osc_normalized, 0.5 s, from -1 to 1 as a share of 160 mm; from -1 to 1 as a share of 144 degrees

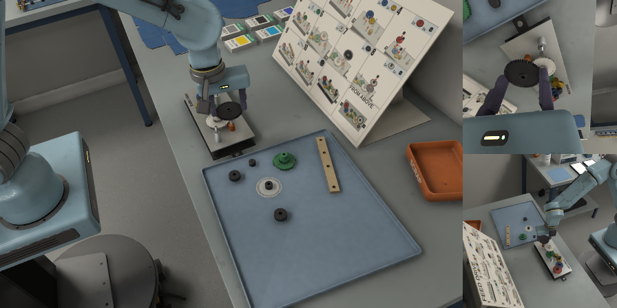R 523 -91 100, 1 0 -100, -98 20 -1, 54. Base. Camera 396 -674 589, 16 67 -73, 92 -36 -12

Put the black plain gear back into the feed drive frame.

[0.004, 0.006, -0.028, 0.000, 0.000, 0.000, -0.22, 0.000, 0.000, 0.000]
